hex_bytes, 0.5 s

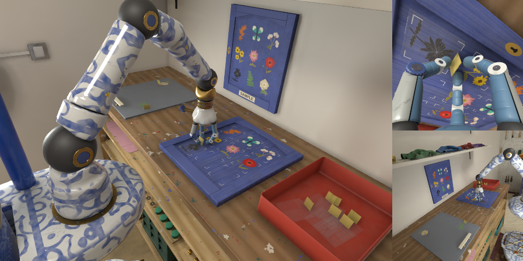R 45 559 824, 0 100 1, 81 0 59, 23, tips 0 -20 147, 17 10 147, -17 10 147. Base. Camera 593, 2 53 85, 100 -3 0

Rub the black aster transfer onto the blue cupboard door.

7FA7D98008018007E3EC780086F8017B47D08028467DD802800800800
